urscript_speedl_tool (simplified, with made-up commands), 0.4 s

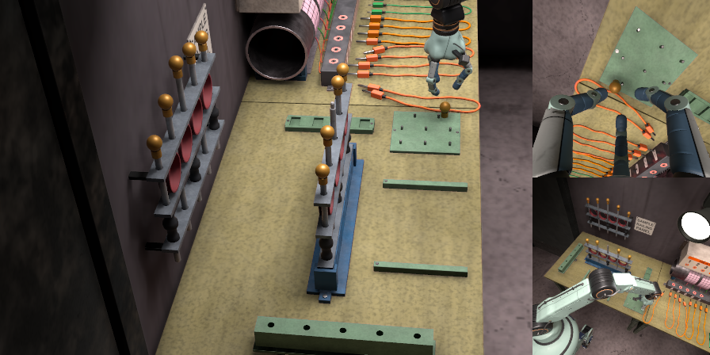R 331 1206 1819, 0 100 0, -98 0 17, 46, tips 0 -31 146, 26 15 147, -27 16 146. Base. Camera 1319, -5 63 78, 100 8 0

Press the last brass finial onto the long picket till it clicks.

speedl(in_tool([-0.028, -0.019, 0.075, 0.00, 0.00, 0.00]), a=5)
rq_move(172)
set_thumb([0.000, 0.000, 0.000])
set_index([0.000, 0.000, 0.000])
set_middle([0.000, 0.000, 0.000])
set_base([0.000, 0.000, 0.000])
